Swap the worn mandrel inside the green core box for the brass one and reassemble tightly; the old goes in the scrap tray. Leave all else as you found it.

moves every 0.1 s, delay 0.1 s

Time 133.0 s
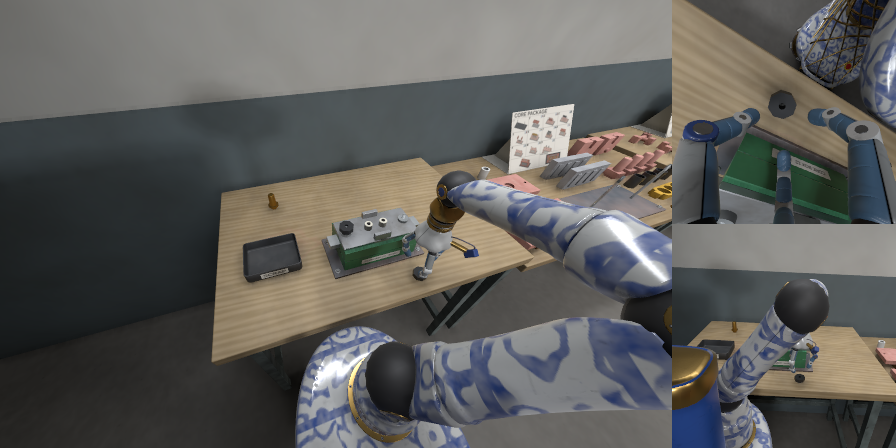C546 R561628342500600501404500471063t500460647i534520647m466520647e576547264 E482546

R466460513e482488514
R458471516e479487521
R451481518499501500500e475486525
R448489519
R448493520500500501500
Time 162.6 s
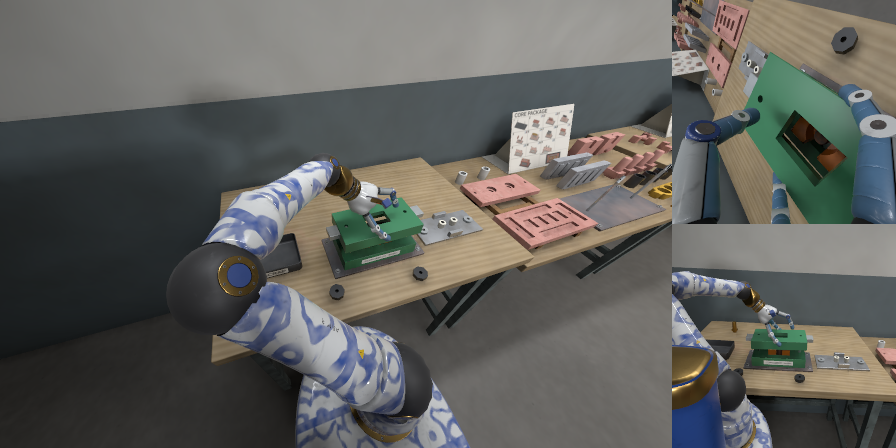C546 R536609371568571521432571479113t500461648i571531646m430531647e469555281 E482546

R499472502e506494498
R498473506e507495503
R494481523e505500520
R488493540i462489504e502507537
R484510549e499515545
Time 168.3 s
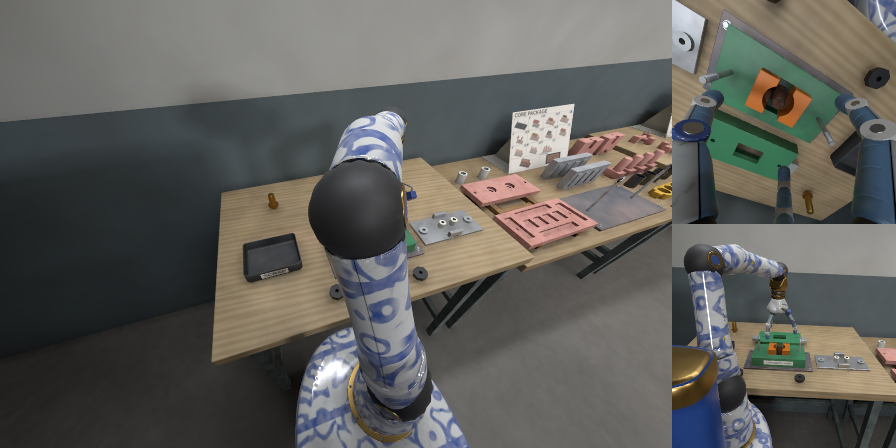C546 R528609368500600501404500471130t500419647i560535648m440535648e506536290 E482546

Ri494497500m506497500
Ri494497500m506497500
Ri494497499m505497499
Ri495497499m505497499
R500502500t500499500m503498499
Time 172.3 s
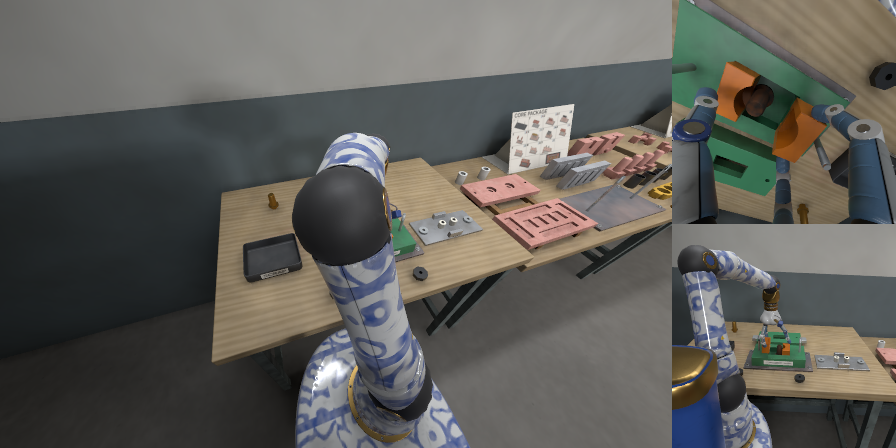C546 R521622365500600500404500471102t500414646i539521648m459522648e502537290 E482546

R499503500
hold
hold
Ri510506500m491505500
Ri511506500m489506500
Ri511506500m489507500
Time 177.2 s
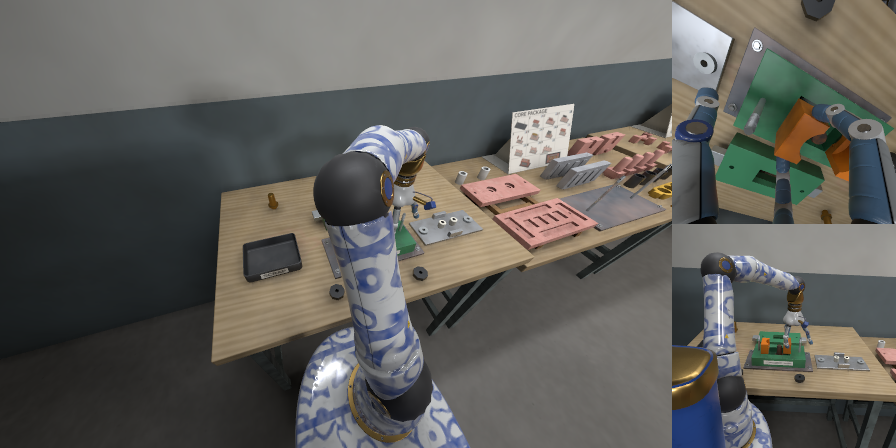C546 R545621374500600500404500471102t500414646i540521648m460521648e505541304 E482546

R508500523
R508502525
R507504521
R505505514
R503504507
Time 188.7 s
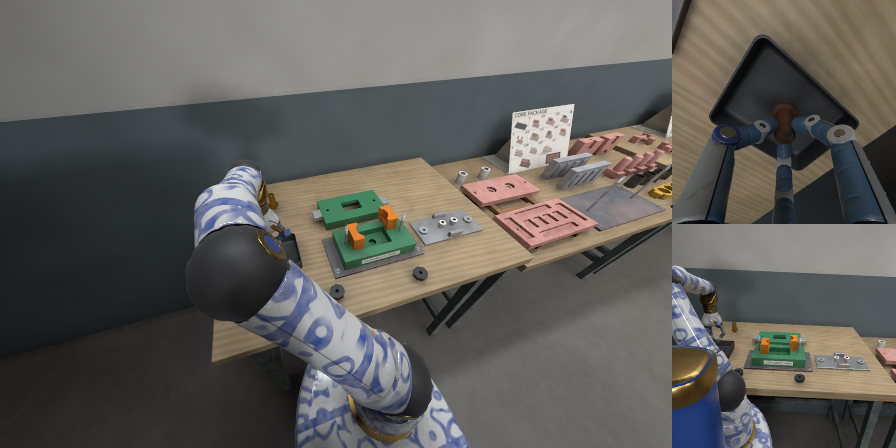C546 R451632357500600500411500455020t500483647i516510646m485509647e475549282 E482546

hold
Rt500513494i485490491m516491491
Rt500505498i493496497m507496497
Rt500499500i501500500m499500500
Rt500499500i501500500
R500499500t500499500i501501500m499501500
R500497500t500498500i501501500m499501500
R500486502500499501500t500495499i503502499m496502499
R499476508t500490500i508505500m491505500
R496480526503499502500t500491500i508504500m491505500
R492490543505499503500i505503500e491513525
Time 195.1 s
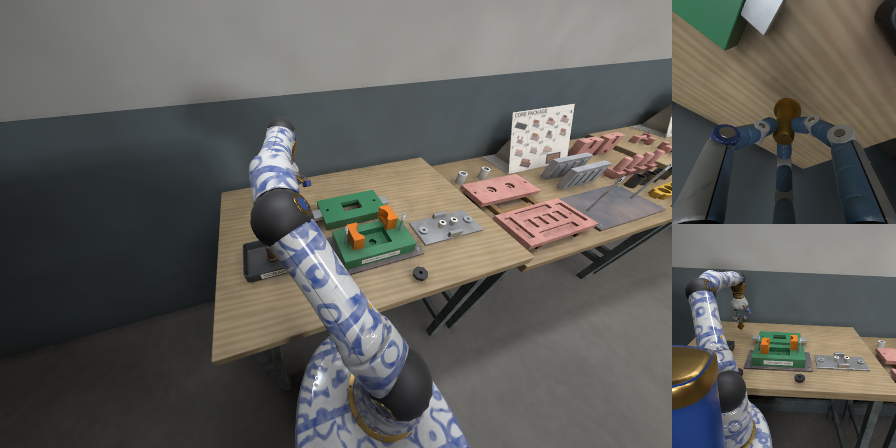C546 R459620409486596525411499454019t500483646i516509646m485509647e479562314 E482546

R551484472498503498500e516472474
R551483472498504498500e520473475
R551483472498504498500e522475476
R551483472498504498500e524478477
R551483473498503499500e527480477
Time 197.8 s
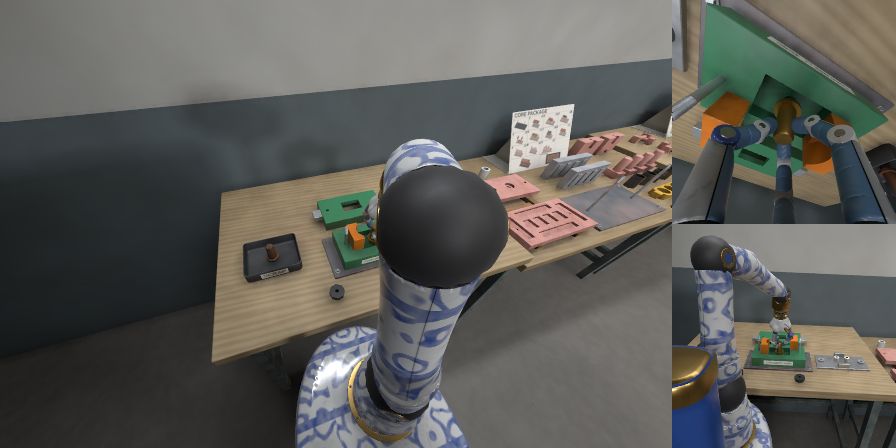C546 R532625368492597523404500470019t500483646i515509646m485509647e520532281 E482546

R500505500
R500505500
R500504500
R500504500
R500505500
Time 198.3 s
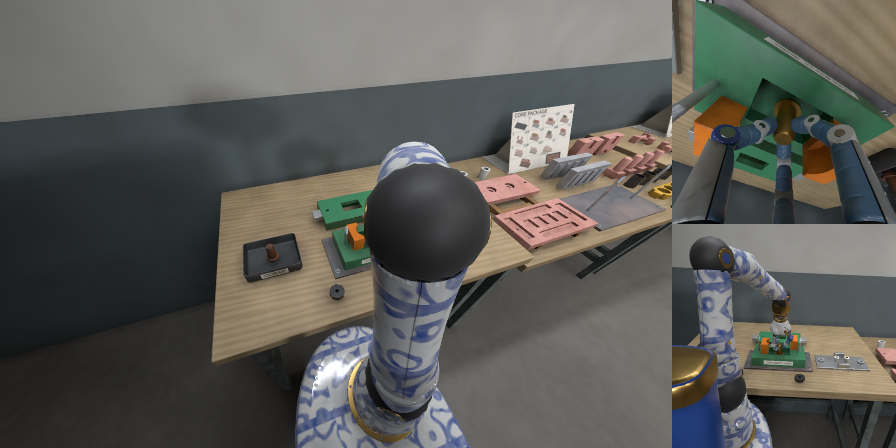C546 R532628368493597523404500471019t500483646i516509646m485509647e518532283 E482546

R501505500
R501503500
R500499500
hold
hold
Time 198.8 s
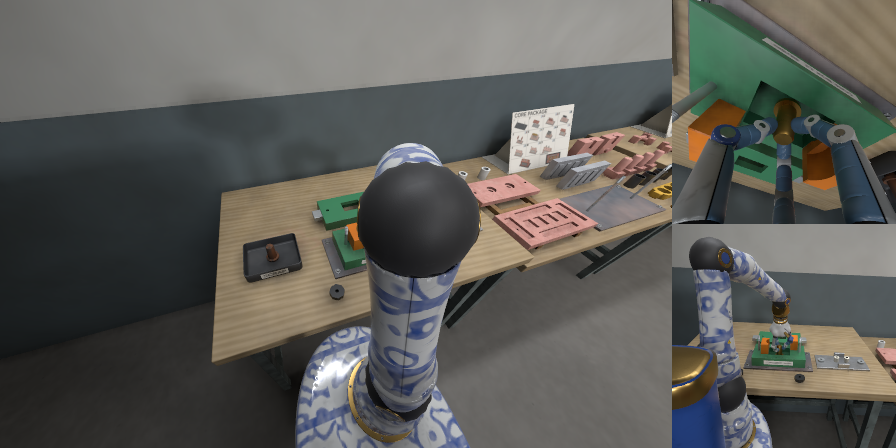C546 R532630368492597523404500470019t500483646i515509646m485509647e516533284 E482546

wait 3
R500499500t500512494i487492493m515489491
Rt500505498i495497498m506496497
Rt500499500i500501500m499500500
Rt500499500i501501500m499501500
Rt500498500i501501500m499501500
R500497500t500498500i502501500m499501500
R500486500t500495500i504502500m495502500
R500475501t500493500i506504500m494503500
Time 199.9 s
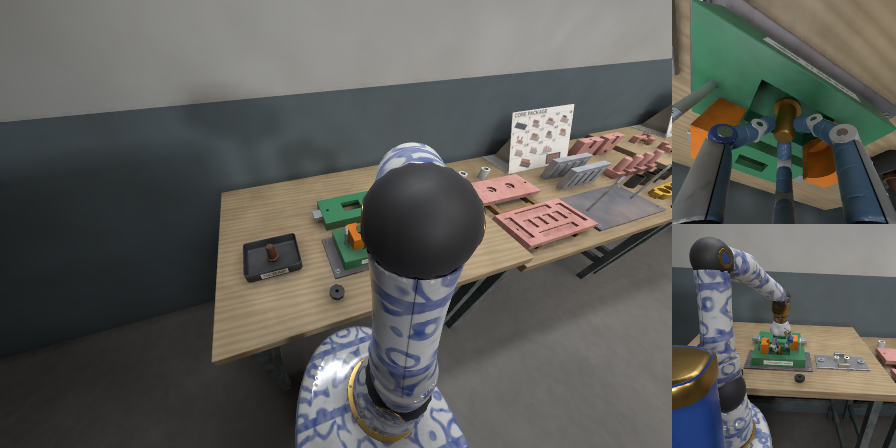C546 R532628368493597524404500470025t500480647i518511646m482511647e517532283 E482546

R503472503499500500500i504503500m495503499
R507471507497500499500i502501500
R514476514495500498500i501500500
R518483520493500497500
R522488525491500497500
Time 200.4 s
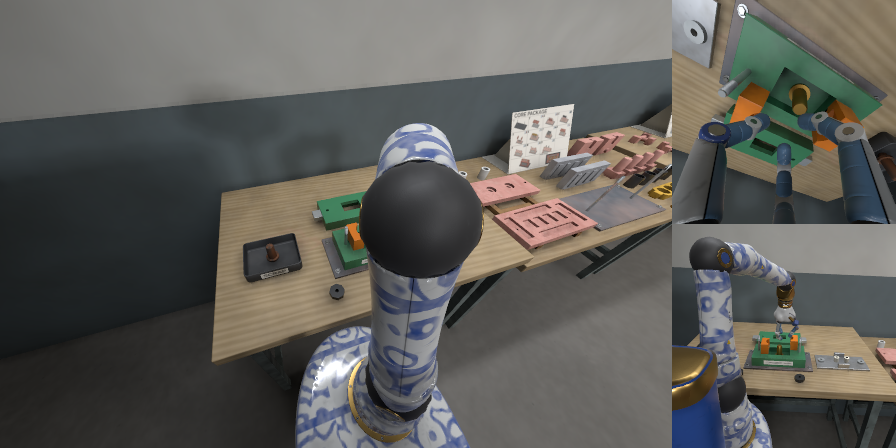C545 R537614373495598519404501471037t500473647i523513646m477514646e517533284 E482546

R525491527490500498500
R527495528490500498500
R523499523492500497500
R517500517495500498500
R509500509498500499500
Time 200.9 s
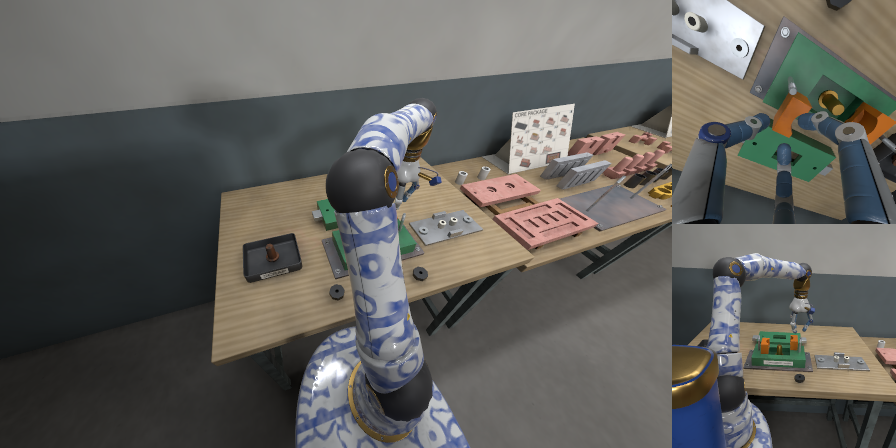C546 R548610384500600502404500471038t500473647i523513646m477514646e509545312 E482546

hold
R500500500500500500500
hold
R500500500
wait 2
Rt500489500i507504501m492504501
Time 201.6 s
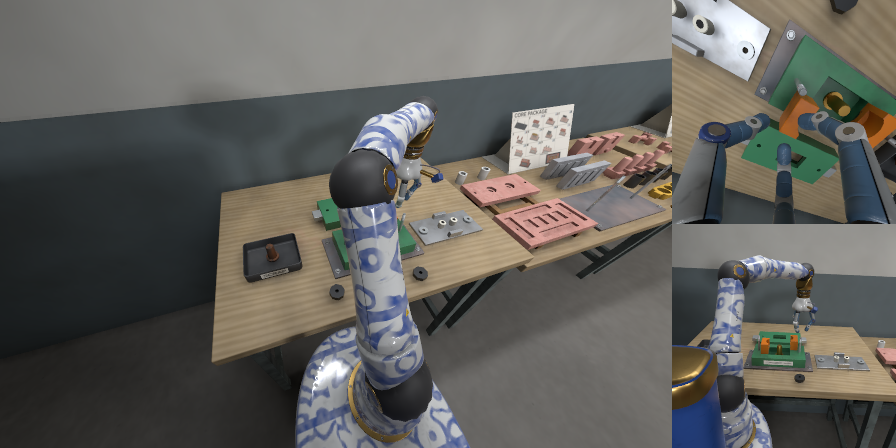C546 R551610387500600500404500471038t500473647i523513646m477514646e510547316 E482546

Rt500484502i510506502m490506502
Rt500484502i510506502m490506502
Rt500484501i509505501m491505501
Rt500484500i508505500m492504500
Rt500487500i507504499m492504499
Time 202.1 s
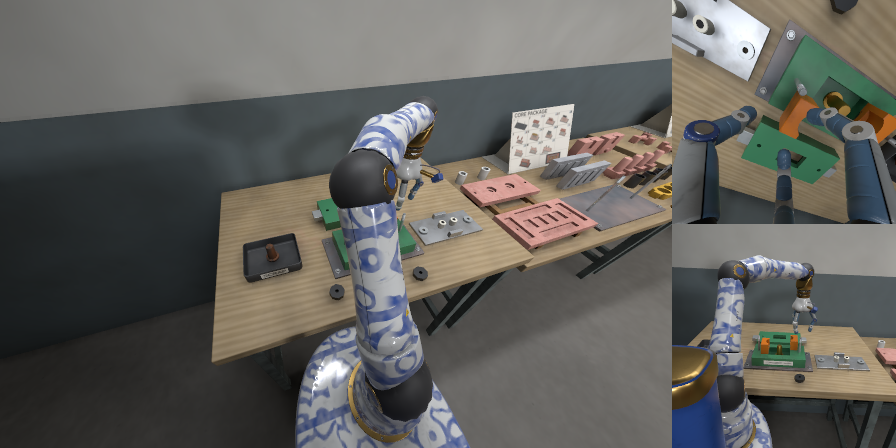C546 R551610387500600500404500471064t500456649i533519648m467519648e510547316 E482546

Rt500492500i507504499m493504499
Rt500494500i508504499m492504499
Rt500495500i508505499m493504499
Rt500495500
Rt500496500
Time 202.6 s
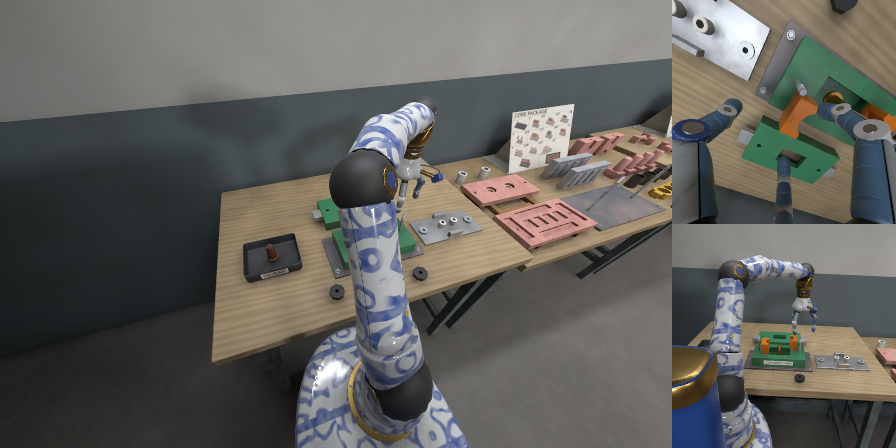C546 R551610387500600500404500471095t500438649i545526647m454526647e510547316 E482546

Rt500496501
Rt500496500
Rt500495500
R500500500t500495500
Rt500495500
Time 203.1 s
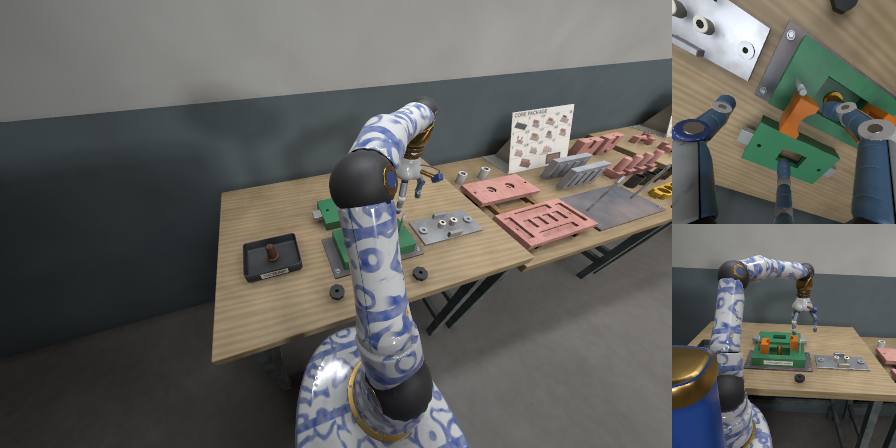C546 R551610387500600500404500471105t500430649i548528647m452527647e510547316 E482546

Rt500495499
Rt500494499
R500500500t500494499
Rt500495499
R500506500t500494498
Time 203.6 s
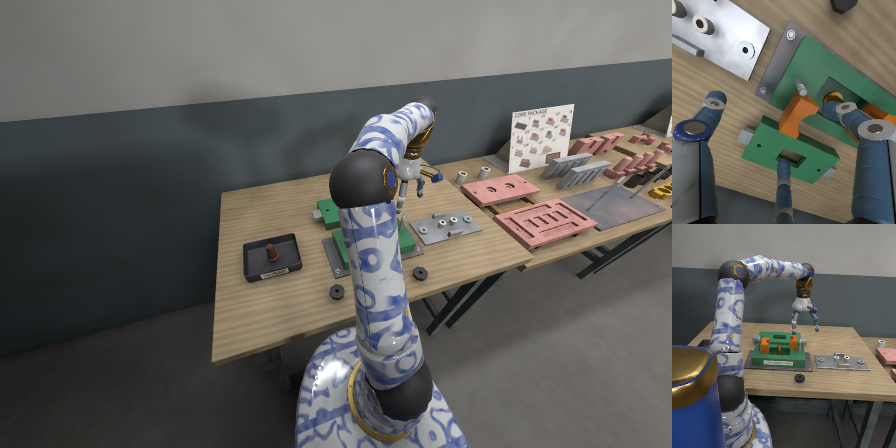C546 R551610387500600500404500471111t500421648i548528647m452527647e510547316 E482546

R499516499t500494498e495503502
R499521499e493504503
R500521499
R501519499
R500517500t500501500
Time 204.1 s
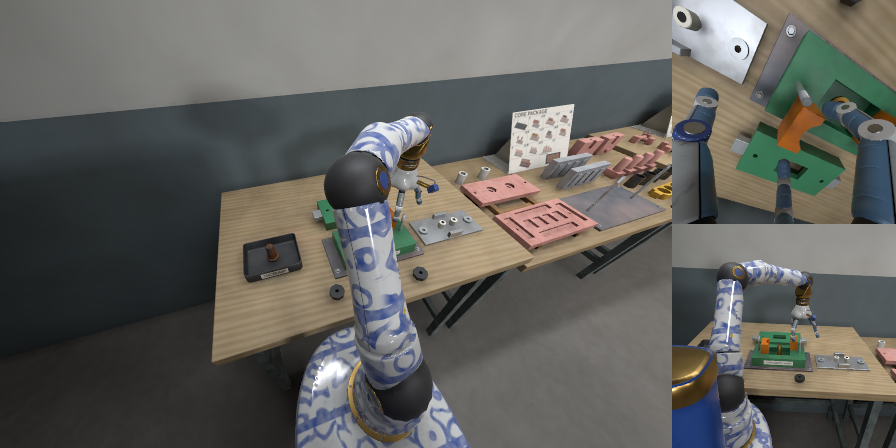C546 R550618386500600500404500471115t500414646i548528647m452528647e508548317 E482546

R500511500
R500505500
hold
hold
hold
hold
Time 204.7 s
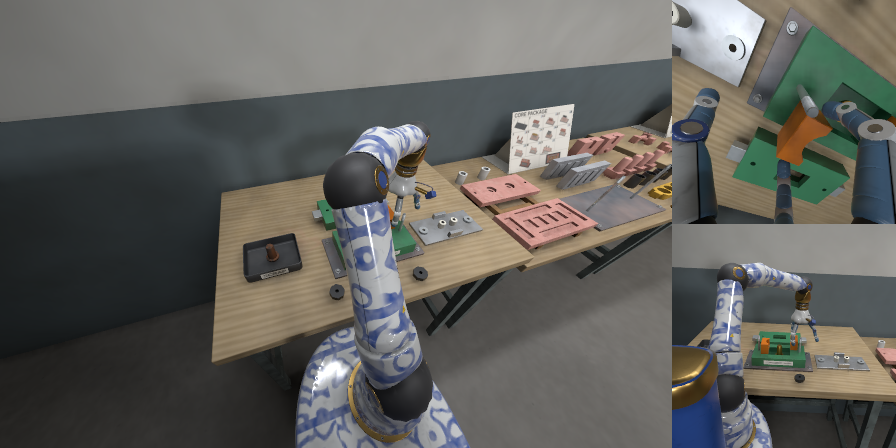C546 R550623386500600500404500471115t500415646i548528647m452528647e508549318 E482546

Ri489494500m511494500
Ri490494500m510495500
Ri491495500m509495500
Ri492495500m508496500
Rm508496500
hold
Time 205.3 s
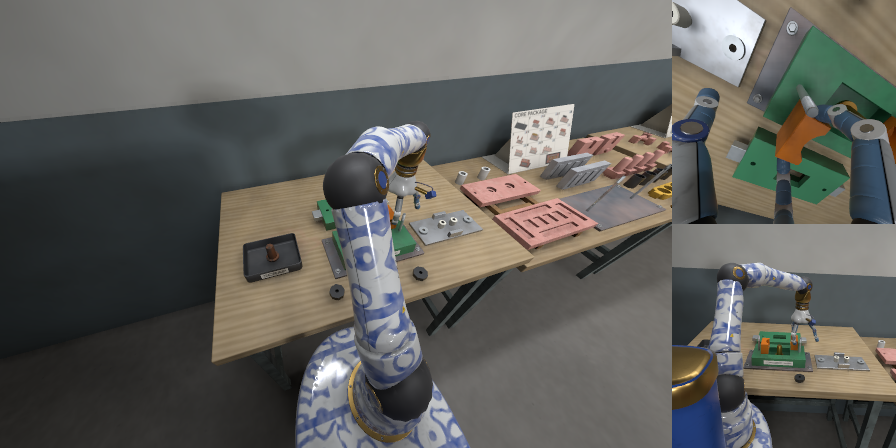C546 R550623386500600500404500471101t500415646i540522647m460522647e508549318 E482546

Rt500499500i493499500m507498500
Rm507499500
Rt500499500
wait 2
R497497492
R494494484
R491495478
R490498476e495487476
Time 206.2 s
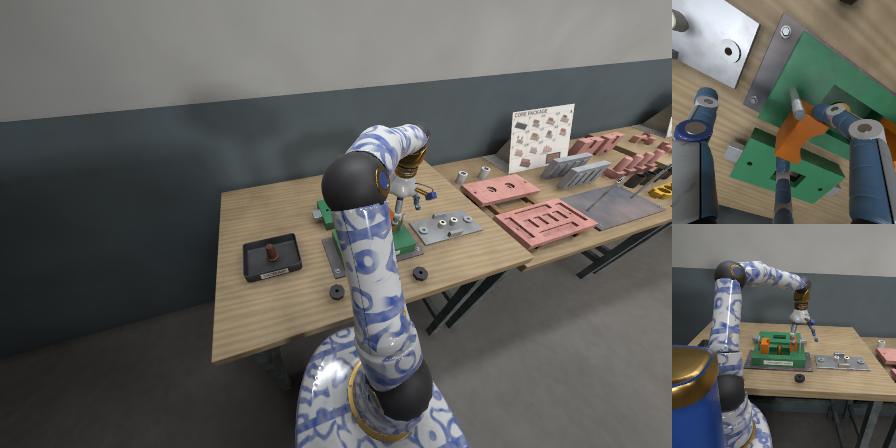C546 R549622383500600500404500471102t500414646i540521648m460521648e507547314 E482546

R490499477e496489478
R492499480e498491481
R496500489e500495489
R499500497
hold
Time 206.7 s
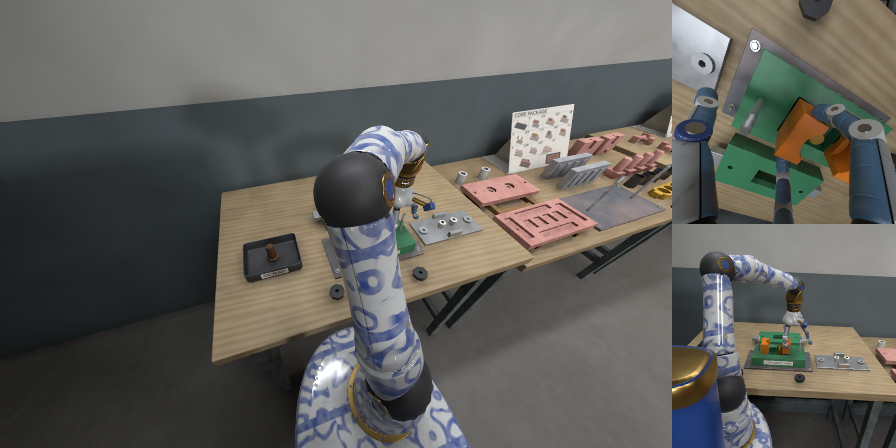C545 R545622373500600501404500471102t500414646i540521648m460521648e506541303 E482546

hold
hold
R500499500
hold
hold
hold
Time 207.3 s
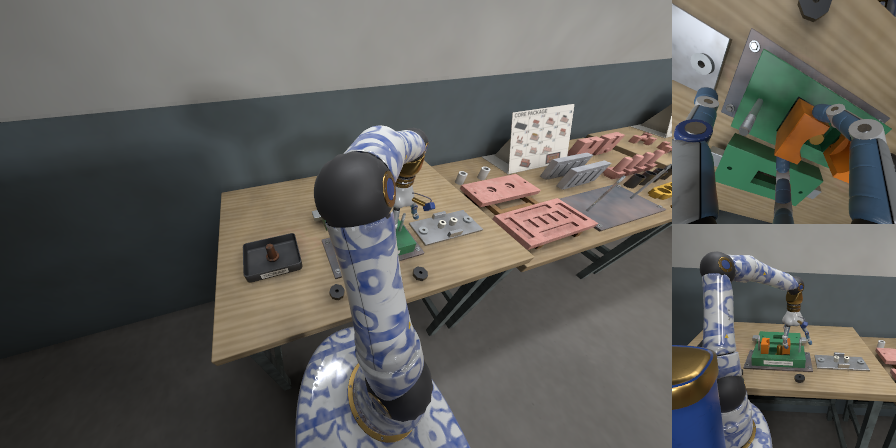C546 R545622372500600500404500471102t500414646i540521648m460521648e506541303 E482546

R500500500
R499501500
R499502500500500499500
R499503500
R500504499
R501505500
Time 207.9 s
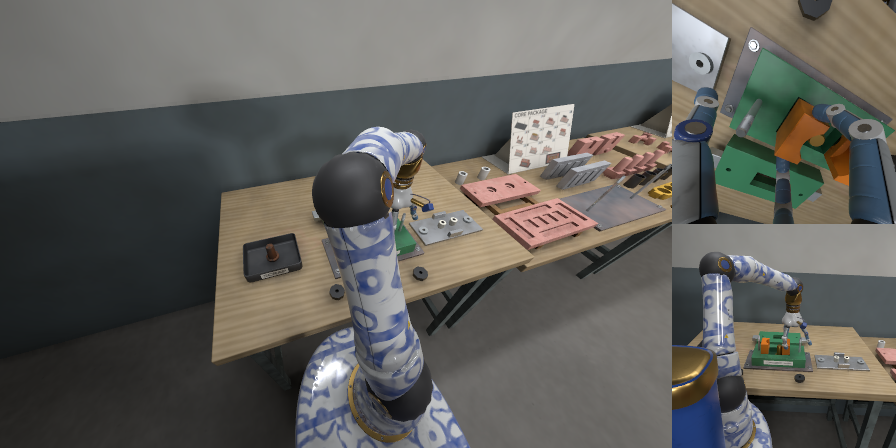C546 R544623373501600500404501471102t500414646i540521648m460521648e505541303 E482546

R501505500
R501505500
R501505500
R500505500
R500505500
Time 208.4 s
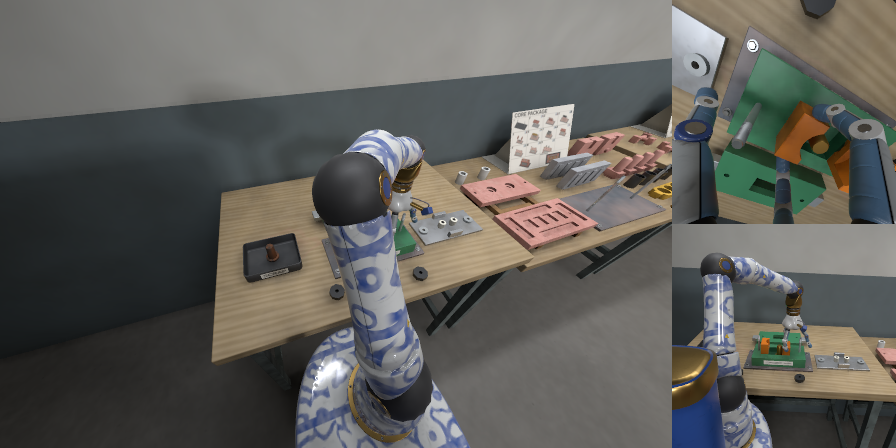C546 R545626373501600500404501471102t500414646i540521648m460521648e505542305 E482546

R500505500
R500505500
R500505499
R500504499
R500502500
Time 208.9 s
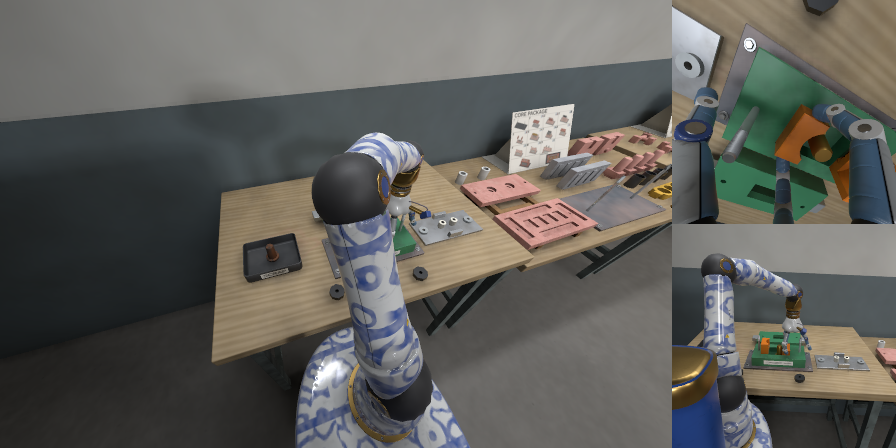C546 R545629372501600500404501471102t500414646i540521648m460521648e505542306 E482546

R500499500
R500499500
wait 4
Ri503502500m497502500
Ri511506500m489506500
Ri511506500m489506500
Ri510506499m490506499
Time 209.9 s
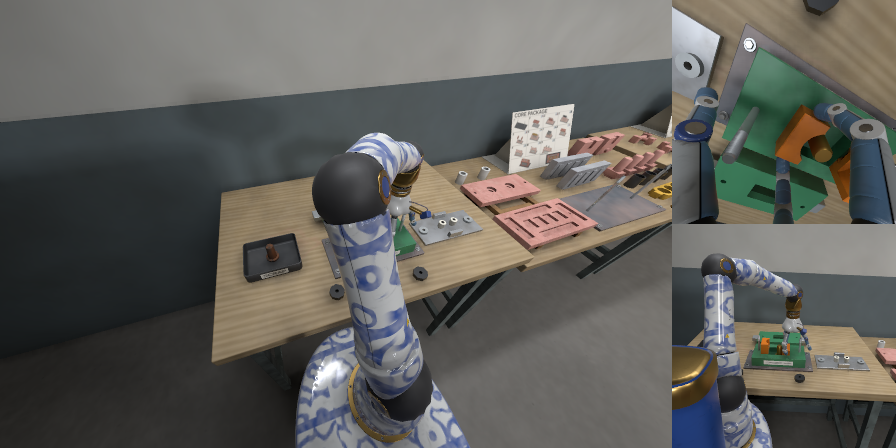C546 R545629372501600500404501471107t500414646i544523648m457523648e505542306 E482546

R500500500i502502499m498503499
Ri498501499m501501499
Rt500501500m503500499
hold
R500500500t500502500
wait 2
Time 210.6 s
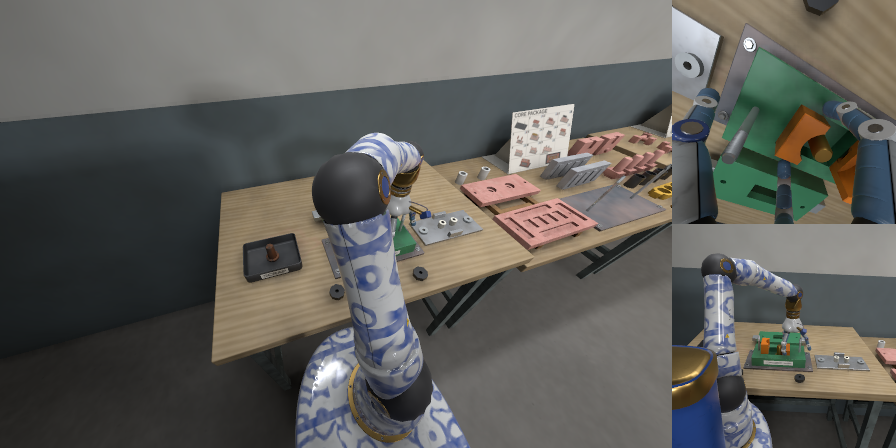C546 R545630373501600500404501471115t500416646i549528647m452528647e505542306 E482546

hold
R499487500t500499500
R498473499
R493464497
R485461496e502491480
R473469492e500492477
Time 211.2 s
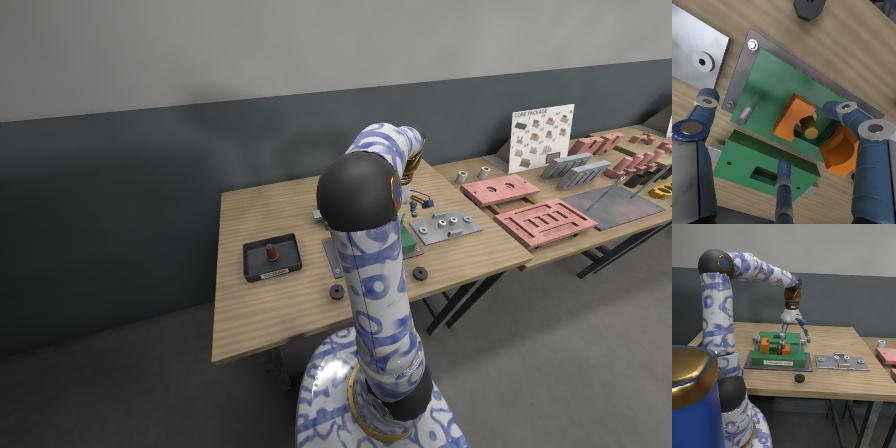C546 R542617372501600501404501471115t500415646i549528647m452528647e507539301 E482546

R463481489500500501500e500492475
R463491488
R468498489499500501500
R475500491
R482499494
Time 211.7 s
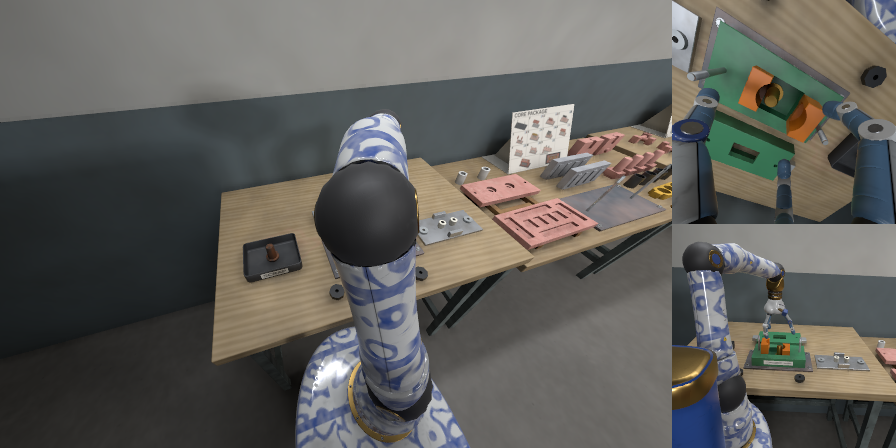C546 R524610366501600501404501471115t500415646i549528647m452528647e507535288 E482546

R490499497
hold
hold
hold
hold
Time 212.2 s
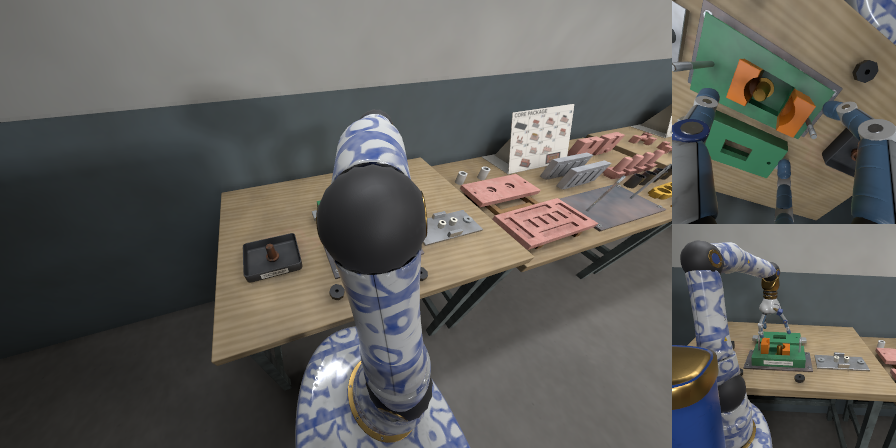C546 R521610365500600500404500471115t500415646i549528647m452528647e508535286 E482546

R501511500500499500500
R501522501e491504507
R501524501500499500500e489504508
R500521500
R500518500
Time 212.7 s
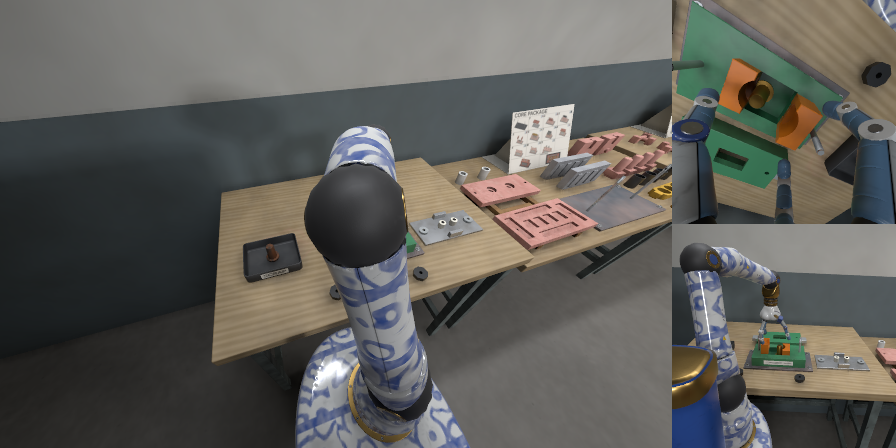C546 R521618366500600500405500469115t500415646i549528647m452528647e505536288 E482546

R501515500
R500508500
R500502500
hold
hold
hold
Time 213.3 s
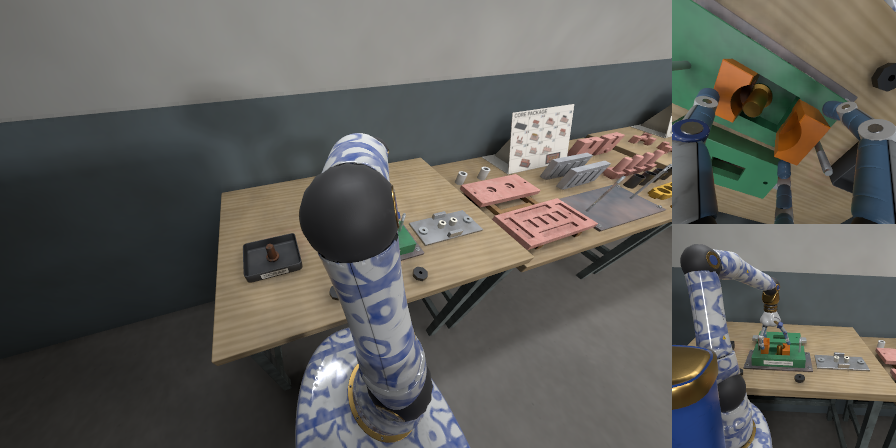C546 R521624366500600500405500469115t500415646i549528647m452528647e503537290 E482546

Ri489494500m510494500
Ri490494500m509494500
Ri491495500m509495500
Ri492495500m507496500
Ri492496500m507496501
Rm507497501
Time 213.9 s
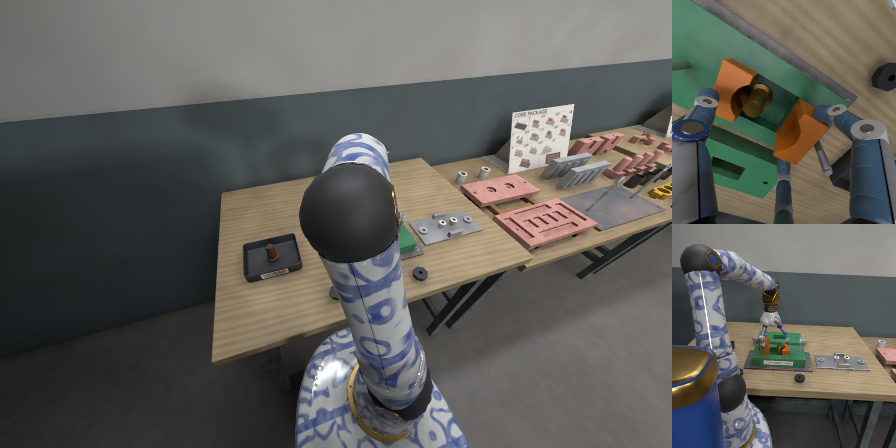C546 R521624366500600500405500469102t500415646i540522647m460522647e503537290 E482546

Rt500499500i493499500m507499500
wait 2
R507497502
R514495505
R518496506500501500500
R517498505
